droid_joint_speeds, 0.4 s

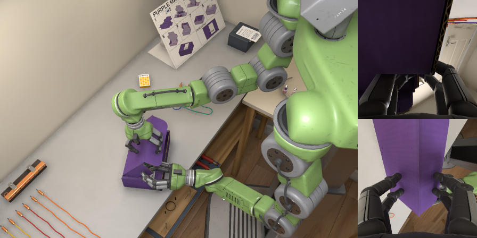R joints -24 5 71 26 60 -143 -98, 488 7 957, -17 0 -99, -99 0 17, 62, tips 19 -38 147, 18 40 147, -18 39 147, -18 -38 147. L joints -38 -24 12 81 -103 -55 51, 489 85 891, 100 4 5, -4 100 -3, 0, tips 19 7 147, 18 -6 146, -18 -8 146, -18 5 146. Torso joints 765. Base. Camera 297 644 2043, 7 -58 -81, -99 -11 0

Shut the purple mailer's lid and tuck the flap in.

[0.04, 0.26, -0.28, -0.10, -0.04, 0.08, -0.10, 0.52, 0.000, 0.000, 0.000, 0.000, -0.003, 0.000, 0.000, 0.000, 0.000, 0.000, 0.000, 0.000, 0.00, 0.00, 0.00, 0.00, 0.00, 0.00, 0.00, 1.00, 0.000, 0.000, 0.000, 0.000, 0.000, 0.000, 0.000, 0.000, 0.000, 0.000, 0.000, 0.000, 0.000, 0.000, 0.000, 0.000]
